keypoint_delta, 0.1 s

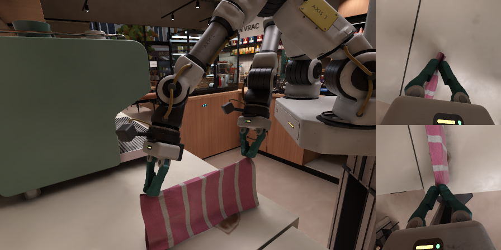R 146 215 466, -24 90 -36, -58 16 80, 0. L -80 222 334, -25 90 -36, -57 16 80, 1. Camera 364, -1 28 96, 100 5 0

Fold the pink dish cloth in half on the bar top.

R490516513508498492502501499 L489513515508498492503499499
